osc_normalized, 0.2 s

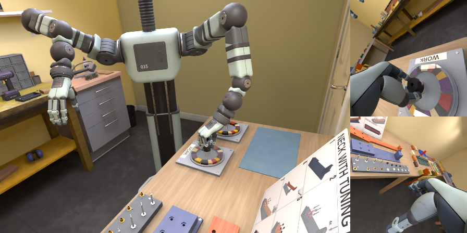R 519 -232 272, 0 0 -100, 100 0 0, 81, tips 13 -10 103, 18 89 104, 3 90 105, -11 90 102. L 440 203 54, 1 -1 -100, -27 96 -1, 16, tips 12 -19 104, 12 -57 105, 6 -38 53, -8 -36 47. Base. Camera 1124 117 526, -90 -3 -43, 1 100 -9

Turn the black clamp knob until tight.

[0.001, -0.003, -0.001, 0.000, 0.000, 0.000, -1.00, 0.000, 0.000, 0.000, 0.000, 0.000, 0.000, 0.000, 0.000, 0.000, 0.000, 0.000, 0.000, -0.001, -0.004, 0.004, 0.002, 0.000, -0.314, 0.98, 0.000, 0.000, 0.000, 0.000, 0.000, 0.000, 0.000, 0.000, 0.000, 0.000, 0.000, 0.000, 0.000, 0.000, 0.000]
